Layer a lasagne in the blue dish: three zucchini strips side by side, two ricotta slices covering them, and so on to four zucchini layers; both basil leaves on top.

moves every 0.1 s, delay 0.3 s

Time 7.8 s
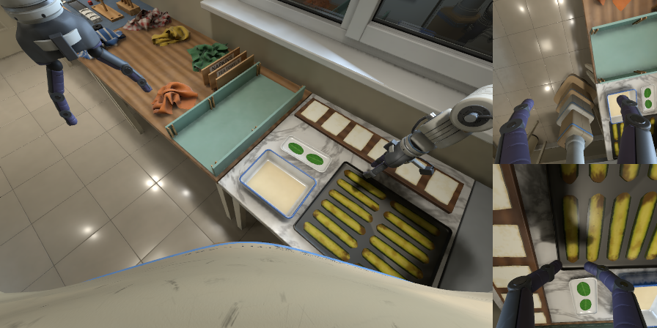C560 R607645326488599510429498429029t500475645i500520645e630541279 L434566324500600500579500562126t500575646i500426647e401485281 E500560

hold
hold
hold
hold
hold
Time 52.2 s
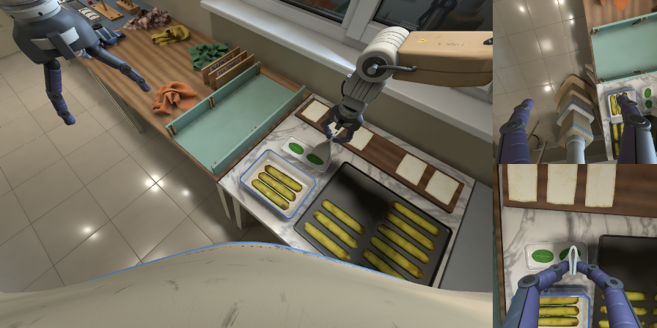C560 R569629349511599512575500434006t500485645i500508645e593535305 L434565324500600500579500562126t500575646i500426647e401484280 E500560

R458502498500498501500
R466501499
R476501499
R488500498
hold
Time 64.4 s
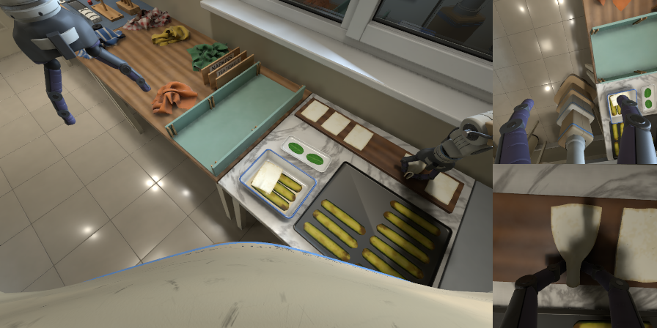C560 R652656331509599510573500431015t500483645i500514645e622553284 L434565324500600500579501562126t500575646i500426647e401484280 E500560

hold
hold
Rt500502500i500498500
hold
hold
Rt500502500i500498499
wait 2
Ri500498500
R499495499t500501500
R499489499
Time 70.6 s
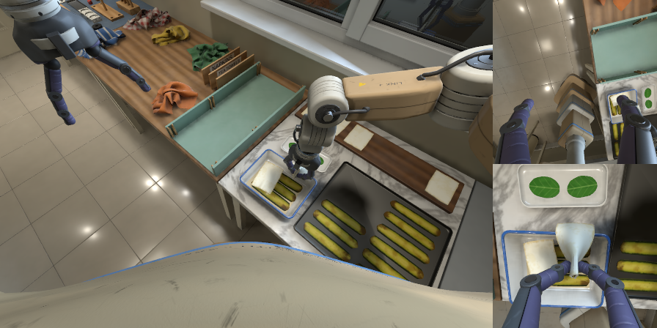C560 R541640320506600506576500435005t500488645i500510646e582546306 L434565324500600500579500562126t500575646i500426647e401484280 E500560

R486515482
R490513486
R493512490
R496510493
Rt500498500i500502499
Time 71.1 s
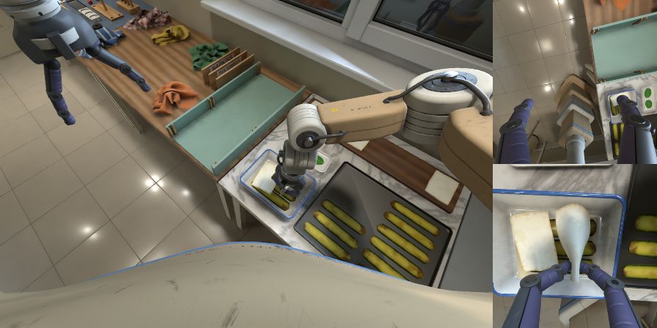C560 R533649310505600505576500435005t500488645i500510646e575554305 L434565324500600500579500562126t500575646i500426647e402484280 E500560

R501500498t500490501i500511501
Rt500485501i500517501
R501499499t500487501i500516501
Rt500493500
hold
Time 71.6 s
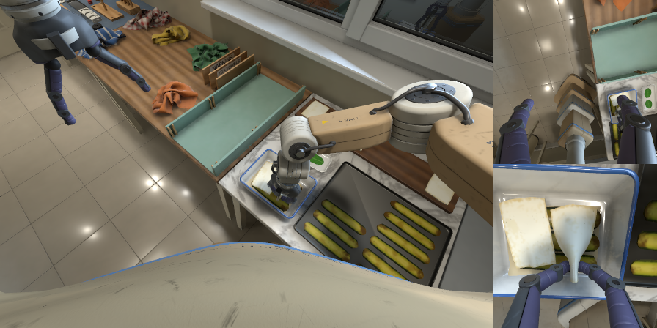C560 R531653308505600505576500435017t500482646i500515646e573556304 L434565324500600500579500562126t500575646i500426647e402484280 E500560

hold
hold
hold
R502485499
R505472499500501500500e505479506
R516469497501505501500e515470507
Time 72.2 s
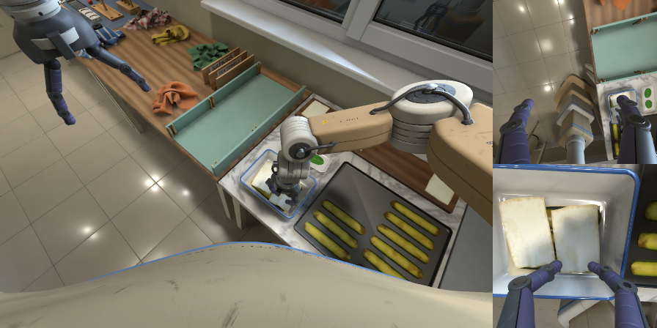C560 R531653308505600505576500435040t500472646i500528647e573556304 L434565324500600500579500562126t500575646i500426647e402484280 E500560

R528472496501510501500t500501500i500499500e527472504
R537482495500514502500t500505499i500494499e538483498
R542492494501517503500t500501500i500499500e545493492
R543499494501518503500i500499500e547497488
R543501494501518503500i500501500
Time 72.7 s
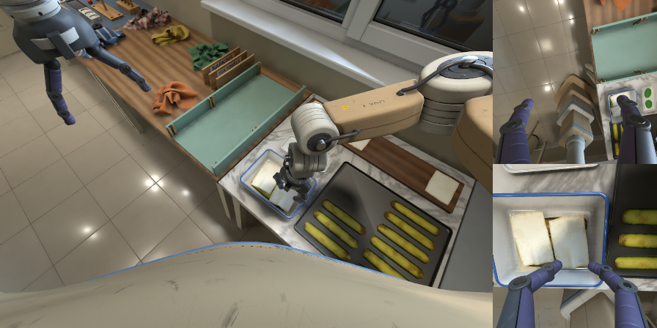C560 R539640307504600506569502428039t500472646i500528647e585544306 L434565324500600500579500562126t500575646i500426647e402484280 E500560

R544501495500518503500
R543501495500518503500
R543501494501518503500
R542501494501518503500
R543502494500518503500
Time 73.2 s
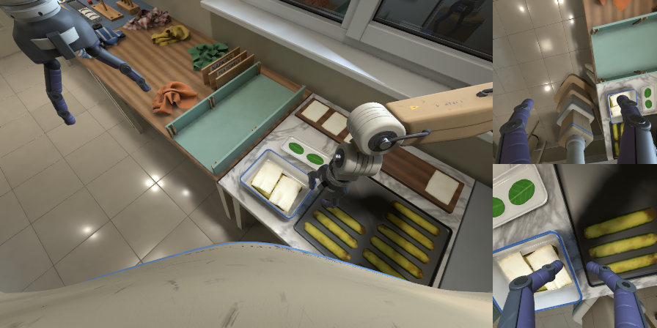C560 R562640304500600507542506409036t500473646i500526646e611544296 L434565324500600500579500562126t500575646i500426647e401484280 E500560

R543502495500518503500
R543501495500518503500
R543501494500518503500
R542501494500518503500
R541501495500518504500
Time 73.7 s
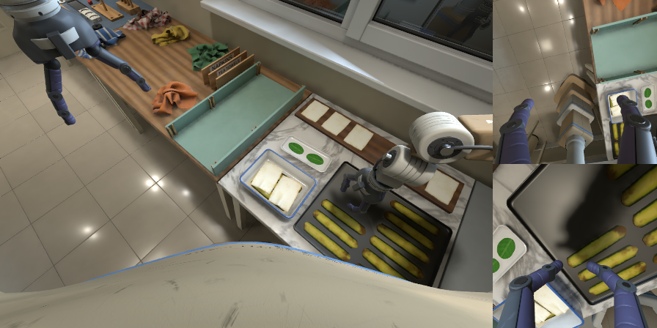C560 R585642302496600508509508401036t500473646i500526646e631542277 L434565324500600500579500562126t500575646i500426647e401484280 E500560

R542500495500519504500
R541500495500518503500
R542501494500518503500
R543501494499518504500
R542501495499518504500
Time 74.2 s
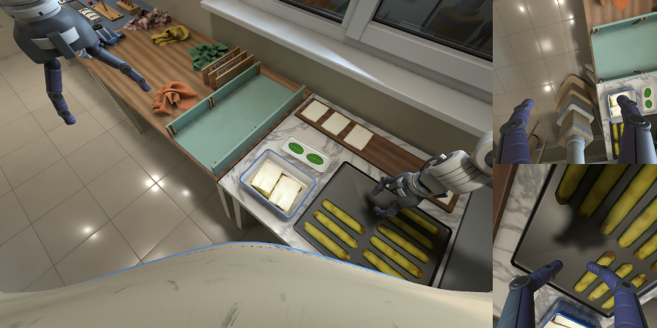C560 R608643300492599510474507404036t500473646i500526646e641540257 L434565324500600500579500562126t500575646i500426647e401485281 E500560

R541503495499518503500
R538507495499517503500
R534512495499516503500
R522516496500511502500
R510516498500506501500
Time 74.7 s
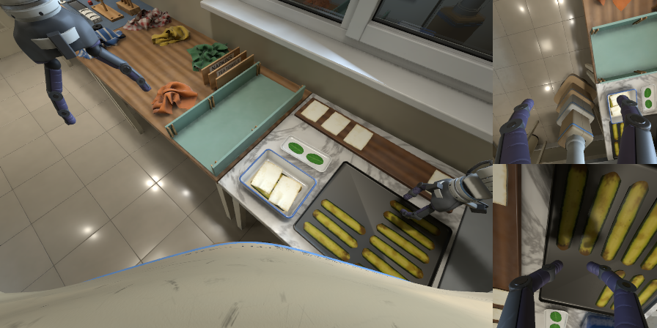C560 R630645298489599511443503418036t500473646i500526646e643539249 L434565324500600500579500562126t500575646i500426647e401485281 E500560

R502509499
R499502499
hold
hold
hold
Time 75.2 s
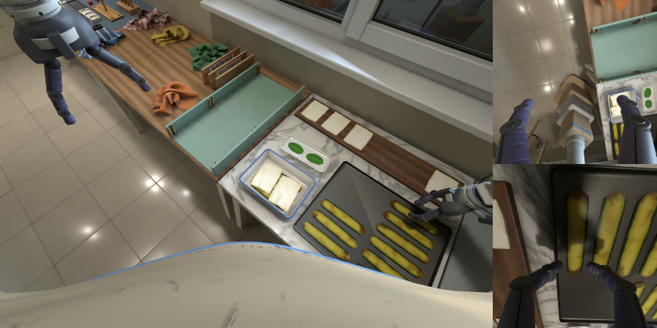C560 R639652297487598512432500427036t500473646i500526646e642542251 L434565324500600500579501562126t500575646i500426647e401485281 E500560

hold
hold
R498498500
hold
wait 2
R499504499e498499506
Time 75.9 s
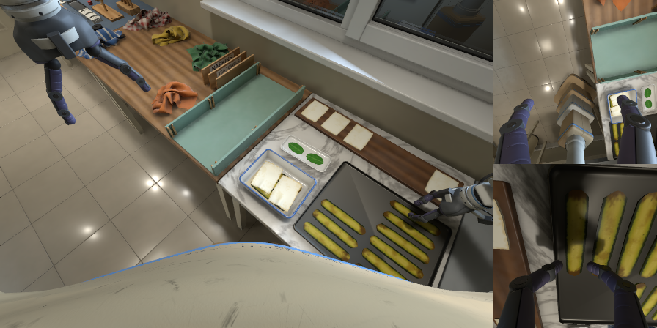C560 R639652297487598512432500426036t500473646i500526646e642542251 L434565324500600500579501562126t500575646i500426647e401485281 E500560

R499510499500501500500
R499511500
R498511498
R499508499
R499505499
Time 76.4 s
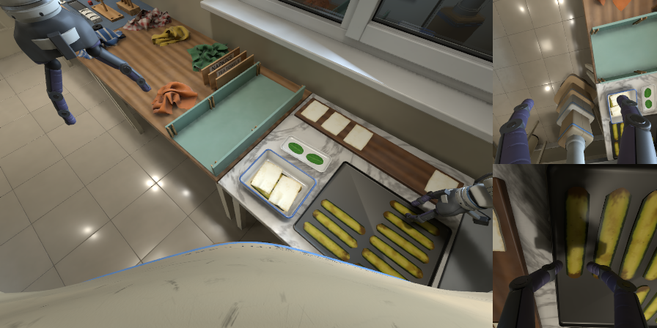C560 R638656297487598512432500427036t500473646i500526646e642543254 L434565324500600500579501562126t500575646i500426647e401485281 E500560

R499502499
hold
hold
Rt500505500i500496500
hold
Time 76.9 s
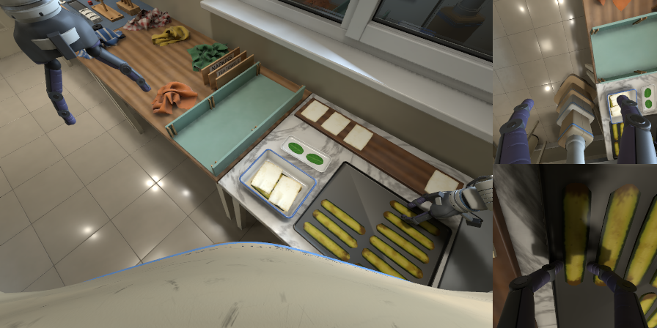C560 R639659297487598512432500427036t500473646i500526646e641545255 L434565324500600500579500562126t500575646i500426647e401485281 E500560

Rt500505500i500496500
Rt500505500i500496500
Rt500505500i500496500
Rt500505500i500496500
Rt500501500i500499500
Rt500504499i500495499
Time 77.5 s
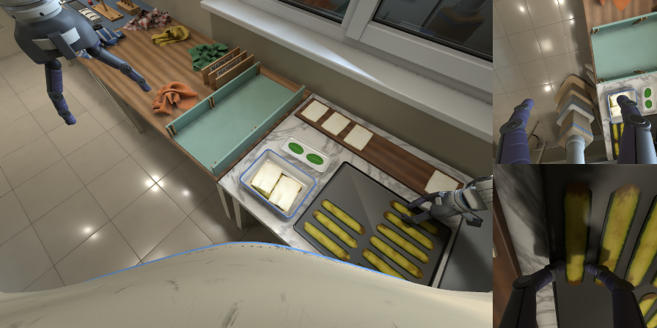C560 R639659297488598512432500427027t500478646i500522646e641545255 L434565324500600500579501562126t500575646i500426647e401485281 E500560

Rt500508497i500490497
Rt500510497i500487496
hold
hold
Rt500501501i500500501
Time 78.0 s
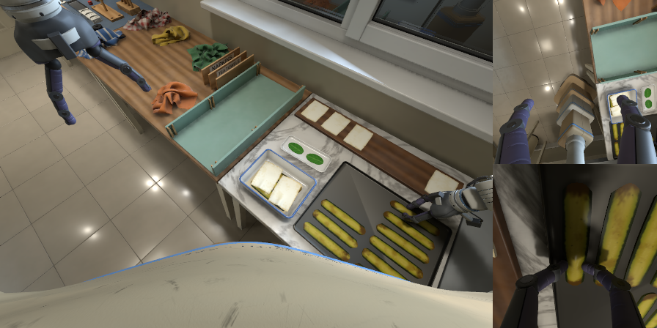C560 R638659297487598512432500427012t500485645i500514645e641545255 L434565324500600500579501562126t500575646i500426647e401485281 E500560

R499497499t500500501i500501501
Ri500500501
Rt500501500i500499500
Ri500498500
Rt500502500
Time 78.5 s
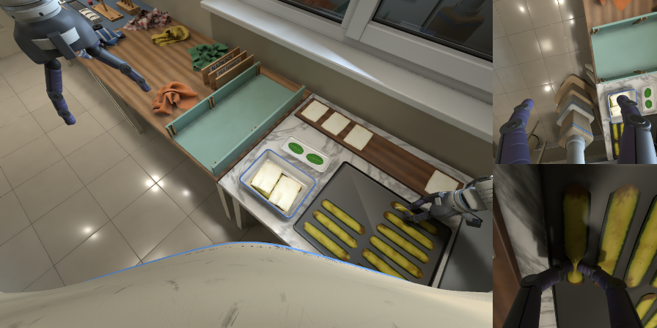C560 R638659297487599512432500427006t500488645i500511645e641545255 L434565324500600500579501562126t500575646i500426647e401485281 E500560

hold
R499495500i500498499
R497488501t500502499i500497499
R495479503
R493471505
R489465507
R483459512t500503499i500496499
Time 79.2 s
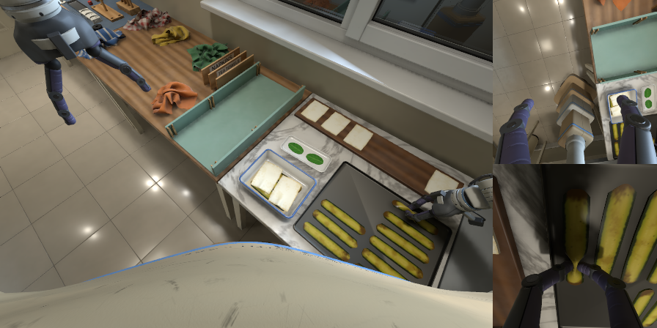C560 R637655298487598512432500427005t500489645i500511645e642542253 L434565324500600500579501562126t500575646i500426647e401485281 E500560

R474461514501499500500t500504499i500495499
R463470515t500505499i500493498
R454480513501499501500t500506498i500492497
R449488511501498501500t500508497i500490496
R449495508501498501500t500507497i500491496
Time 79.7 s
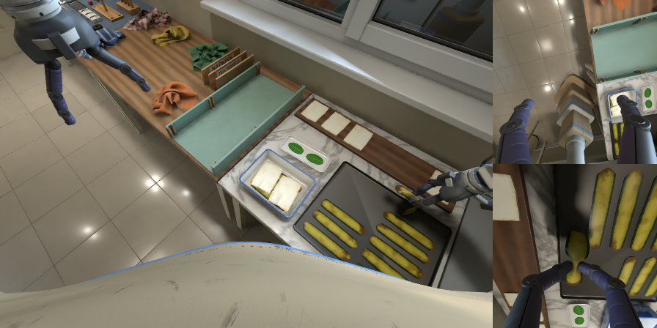C560 R626637304488598513432501427004t500489645i500510645e643537250 L434565324500600500579501562126t500575646i500426647e401485281 E500560

R447498506501499501500t500504498i500495498e491500530
R447498506501499501500t500503499i500496499e488501533
R447498507502498501500
R448499506
R446498506501499501500
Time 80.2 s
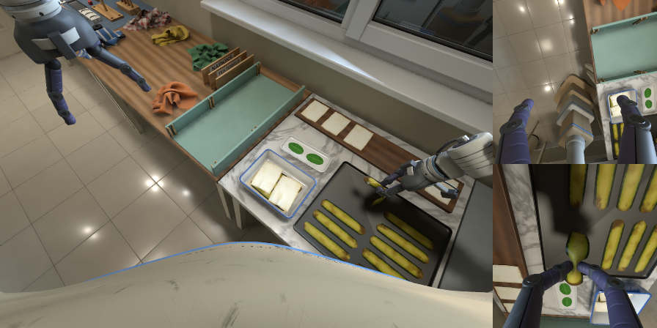C560 R599634309486598515434502425004t500490646i500510646e639538263 L434565324499600500579501562126t500575646i500426647e401485281 E500560

R447498506501499501500
R447499507502498501500e469504540
R451499506
R454498505501499501500
R462498504501499501500
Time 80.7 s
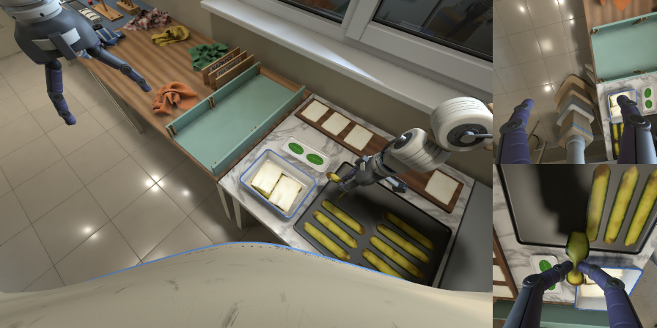C560 R571634313485597517436503423004t500490646i500510646e627541283 L434565324500600500579501562126t500575646i500426647e401485280 E500560

R470498503
R481498501
R492499500
hold
hold
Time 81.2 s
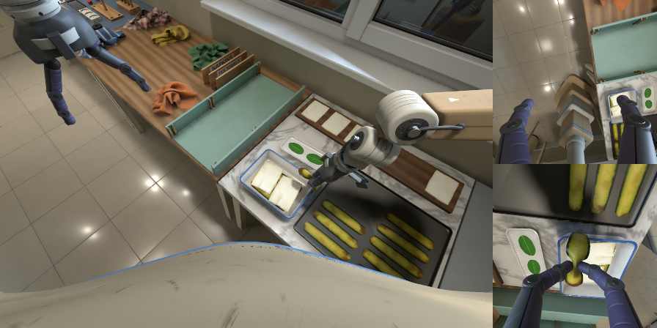C560 R553634316484597518437504422004t500490646i500510646e613543295 L434565324500600500579500562126t500575646i500426647e401484280 E500560

hold
hold
hold
R501499499
hold
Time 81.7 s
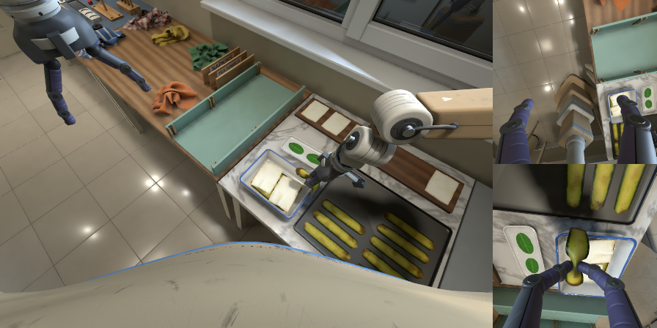C560 R552634316483597518437504422004t500490646i500510646e612543295 L434565324500600500579500562126t500575646i500426647e401484280 E500560

hold
hold
hold
hold
hold
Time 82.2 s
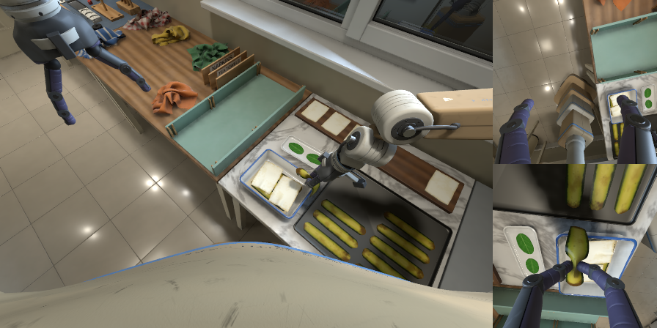C560 R553634316483597518437504422004t500490646i500510646e612543295 L434565324500600500579500562126t500575646i500426647e401484280 E500560

hold
hold
hold
R495503503
R489509507
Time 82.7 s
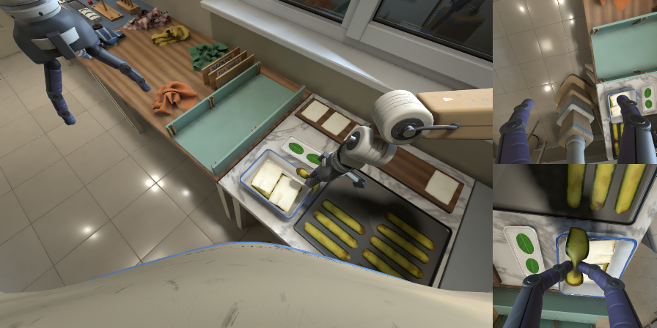C560 R553634316483597518437504422004t500490646i500510646e612543295 L434565324500600500579500562126t500575646i500426647e401484280 E500560

R484512511501500499500
R482514512
R482514513t500504498i500495498
R482513513502500500500t500505498i500494498
R482513514t500506498i500492497
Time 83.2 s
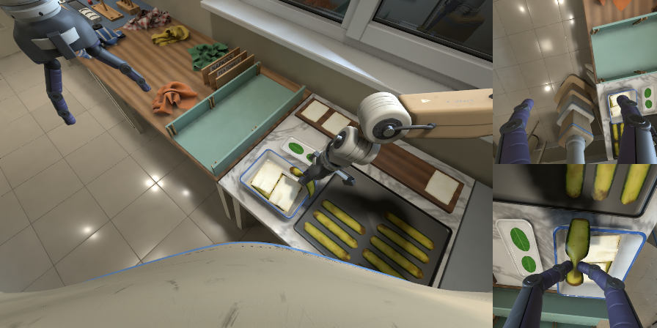C560 R546639320484597518437504422004t500490646i500510646e605547299 L434565324500600500579500562126t500575646i500426647e401484280 E500560

R482513514501500499500t500507497i500491496
R482513514501500499500t500506498i500492497
R483513512t500507497i500491496
R486513510i500490496
R490512508t500508496i500488495
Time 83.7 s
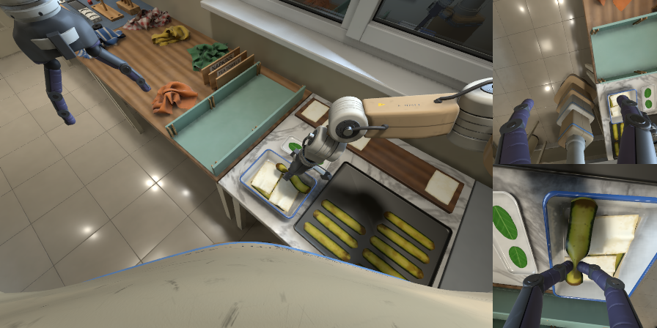C560 R537647328485597520437506422003t500490646i500510646e593553302 L434565324500600500579500562126t500575646i500426647e401484280 E500560

R495511503501500500500
R498509501t500507497i500491496
R500504500t500504498i500494498
Rt500499500i500500499
R500499499t500495500i500505501
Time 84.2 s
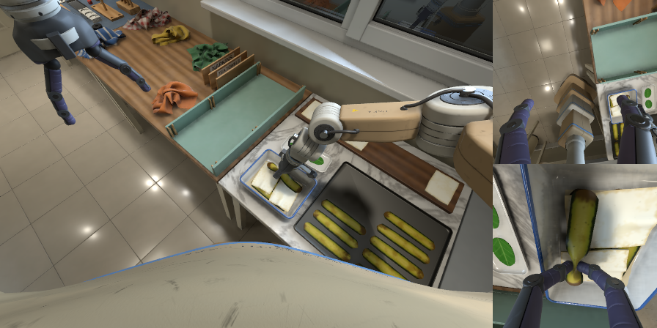C560 R532654332486597520437507422003t500490646i500510646e586558302 L434565324500600500579500562126t500575646i500426647e402484280 E500560

Rt500495500
Rt500495500i500505501
Rt500498500i500502500
Ri500501500
Rt500501500
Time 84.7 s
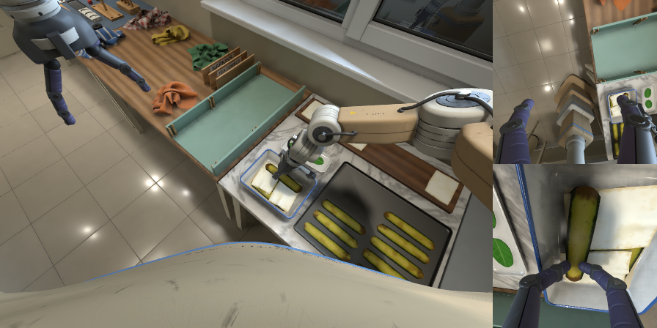C560 R532655332486597521437507422013t500485646i500514646e586558302 L434565324500600500579500562126t500575646i500426647e401484280 E500560

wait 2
R506486494e508489502
R513473488
R524467483
R533468479t500493500i500506500
R542477477499501500500t500488500i500511500
R549487476498502500500
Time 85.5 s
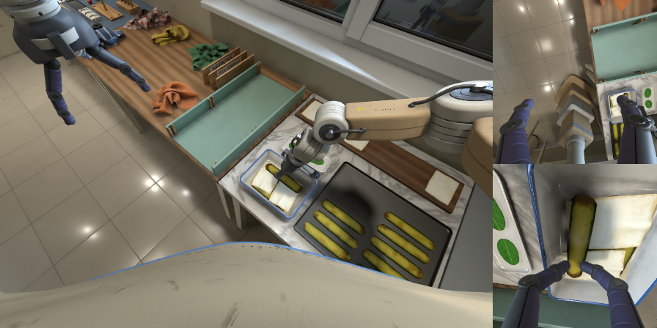C560 R535648329485597521437507422014t500485646i500515646e594552302 L434565324500600500579500562126t500575646i500426647e402484280 E500560

R551495476497501500500i500507500
R552500476497501500500
R553503476e542493465
R552503476498502499500
R551502476
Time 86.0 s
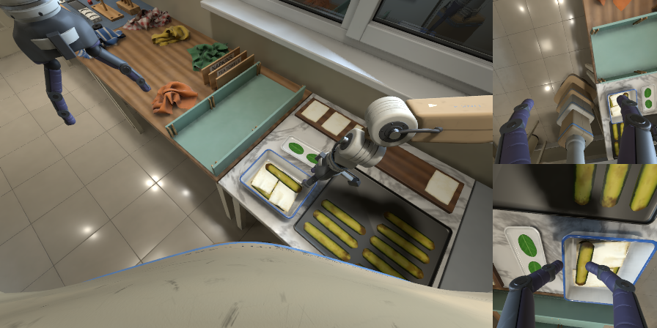C560 R559640318486597519436505424036t500473646i500526646e619546290 L434565324500600500579500562126t500575646i500426647e401484280 E500560

R552502476498501500500
R552502476498501500500
R552502477499502500500
R552502477499502499500
R551503477498501499500
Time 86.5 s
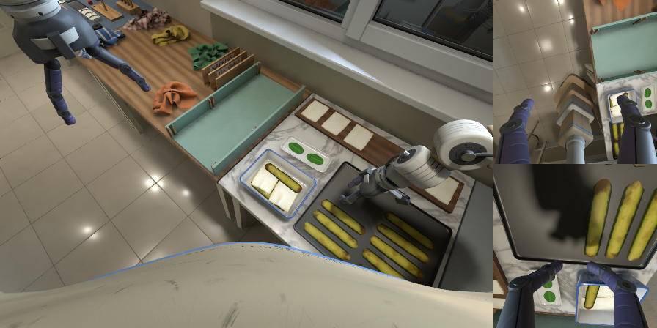C560 R587642305486598516434503425037t500473646i500526646e637542267 L434565324500600500579500562126t500575646i500426647e401484280 E500560

R550503477498501500500
R550503477498502500500
R547507478
R538512483499501499500
R524516488
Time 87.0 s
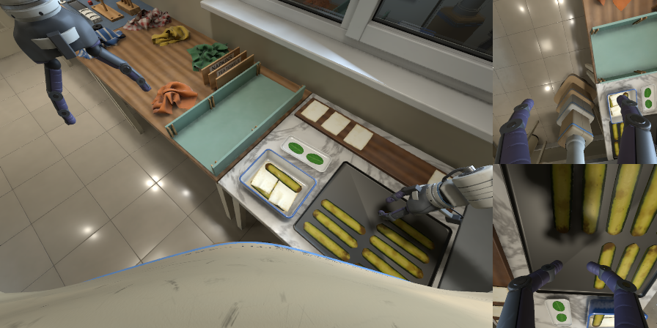C560 R615644293486598514432501427037t500473646i500526646e644538245 L434565324500600500579501562126t500575646i500426647e401485281 E500560

R511517494
R503510498
hold
hold
hold
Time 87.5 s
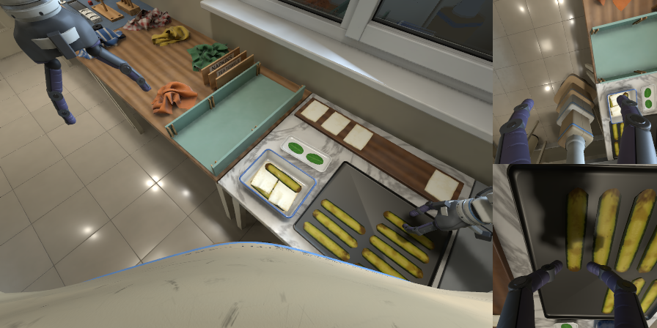C560 R630652287487598512431500428037t500473646i500526646e644539244 L434565324500600500579501562126t500575646i500426647e401485281 E500560

hold
hold
R498498500
hold
hold
hold
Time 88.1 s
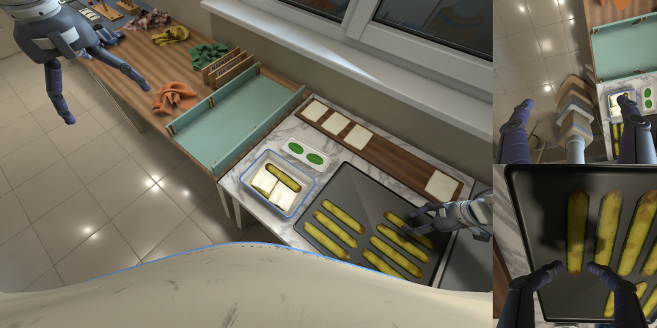C560 R630652287487598512431500428037t500473646i500526646e644539244 L434565324500600500579501562126t500575646i500426647e401485281 E500560

R499505499500501500500
R499511499
R499513499500501500500
R498511499500501500500
R499509498
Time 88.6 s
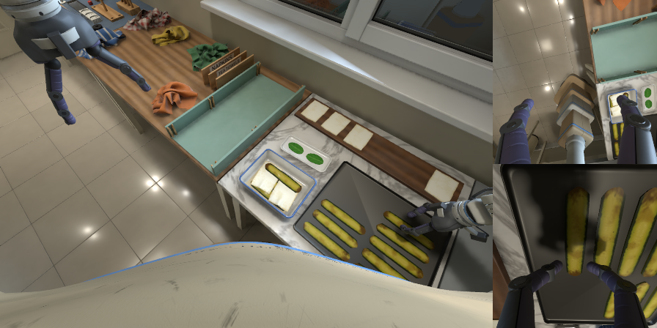C560 R630655287487598512430500428037t500473646i500526646e644541245 L434565324500600500579501562126t500575646i500426647e401485281 E500560

R499505499
R499502499
hold
hold
hold
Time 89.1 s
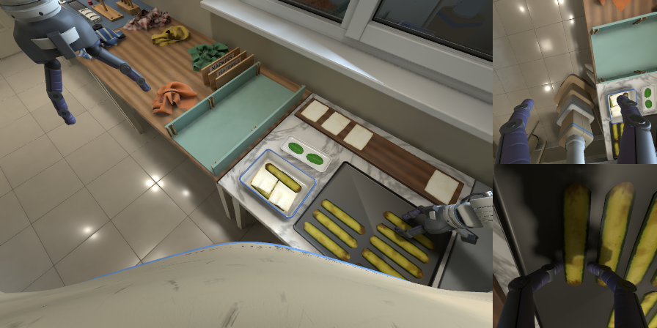C560 R630659287487598512429500429037t500473646i500526646e643543248 L434565324500600500579500562126t500575646i500426647e401485281 E500560

Rt500510500i500491500
Rt500503500i500496500
Rt500506499i500490498
Rt500508497i500487496
hold
Rt500507499i500491498
Ri500496500
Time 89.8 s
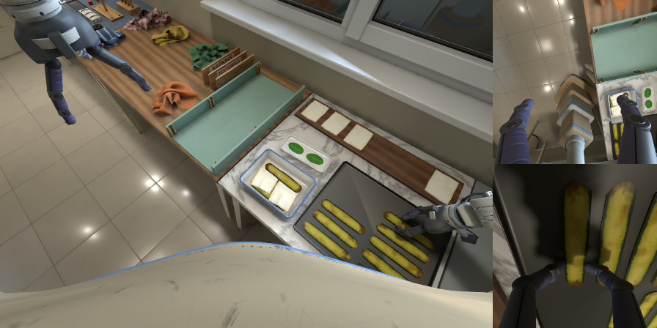C560 R630659287488598512429500429025t500478645i500520645e643543248 L434565324500600500579501562126t500575646i500426647e401485281 E500560

Rt500500501i500501501
R499497499i500502502
Rt500500501i500501501
R499498500
Rt500501500
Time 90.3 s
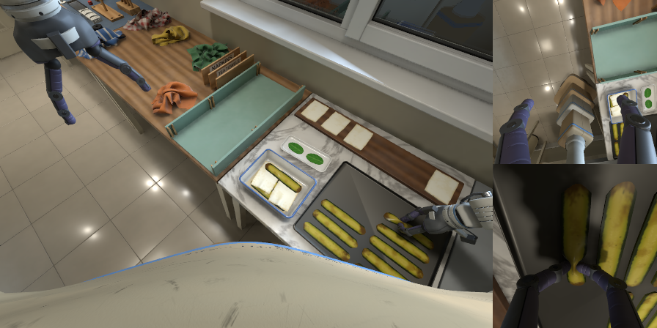C560 R629659287487598512430500429008t500485644i500511644e643543248 L434565324500600500579501562126t500575646i500426647e401485281 E500560

Rt500502500i500499500
hold
Ri500498500
hold
Rt500501500i500498500
Ri500498500
Rt500502500
Ri500498500
hold
Rt500502499i500497499
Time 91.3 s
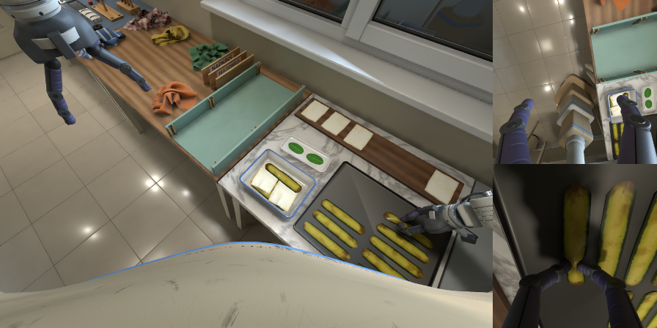C560 R629659287487598512430500429005t500488645i500509645e643543248 L434565324500600500579501562126t500575646i500426647e401485281 E500560

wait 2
R498492500
R496484501
R494475504t500502500
R491467506
R485460510i500497499
R479458514500499501500t500503499i500496499
R467466514500498501500t500504498i500494498
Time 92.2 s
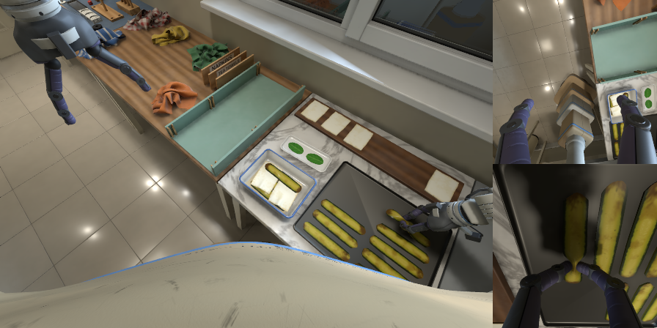C560 R628651289488598513430500429004t500488645i500509645e644539244 L434565324500600500579501562126t500575646i500426647e401485281 E500560

R456475513500498501500t500505498i500493498
R449486510500498501500t500506498i500492497e497502528
R446493507500498502500t500507497i500491496e493502535
R446496505500498502500t500505498i500495498
R446498503500498502500t500502499i500498499
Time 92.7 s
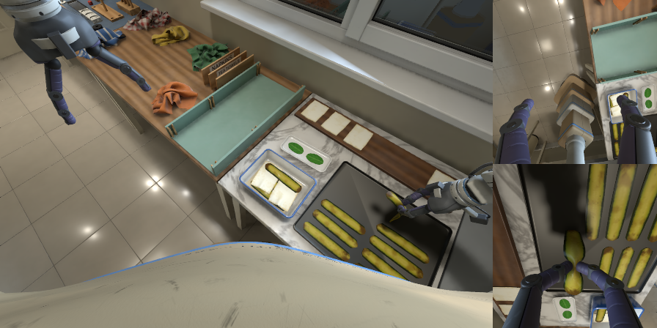C560 R611635296486598513431500427003t500489645i500508645e643537248 L434565324500600500579501562126t500575646i500426647e401485281 E500560

R446499503500498502500
R446499503500498502500
R446498503500498502500t500503499
R445498503501498502500
R447499503501498501500e462507546
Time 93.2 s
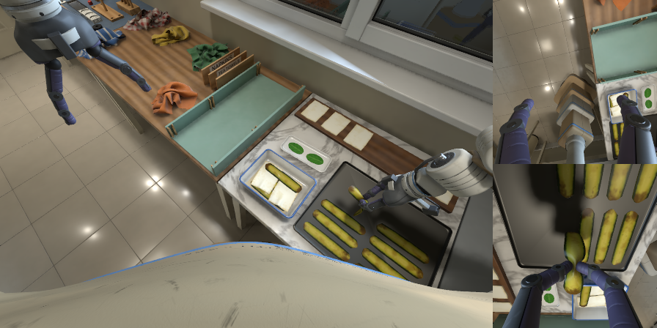C560 R583634298483598512434498425004t500489645i500509645e636541270 L434565324500600500579501562126t500575646i500426647e401485281 E500560

R448499504500498501500e457504544
R450498503500498501500e457504538
R456498502501498502500e461506527
R465499501e468504520
R475499501e475501514
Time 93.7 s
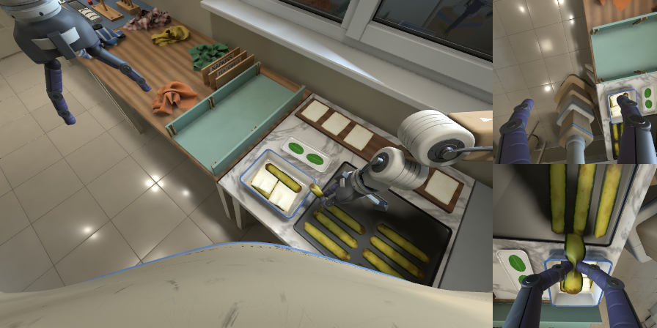C560 R555634301481597512437497422003t500489645i500509645e615545293 L434565324500600500579501562126t500575646i500426647e401484280 E500560

R486498501e486501507
hold
hold
hold
hold
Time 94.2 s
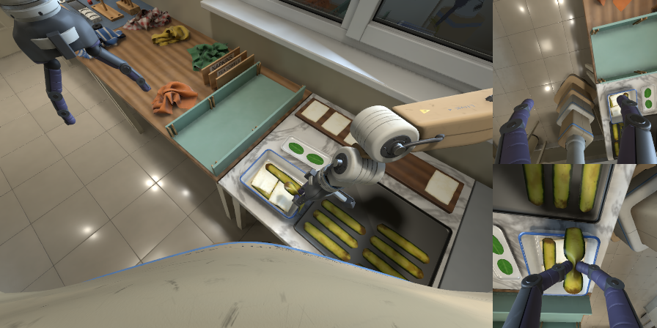C560 R541634302479597512438497422003t500489645i500509645e604546300 L434565324500600500579500562126t500575646i500426647e402484280 E500560

hold
R500499498
R501499498
hold
hold
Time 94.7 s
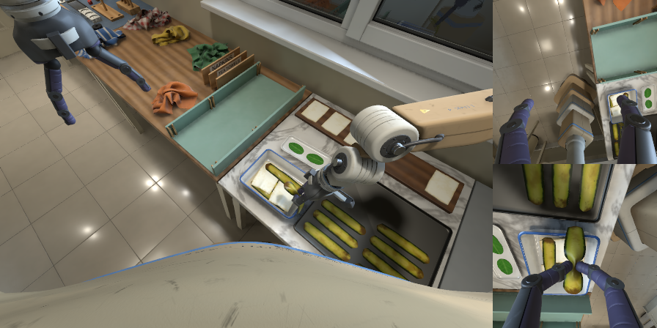C560 R541634302479597513438497422003t500489645i500509645e605546299 L434565324500600500579500562126t500575646i500426647e401484280 E500560

hold
R500499499
hold
hold
hold
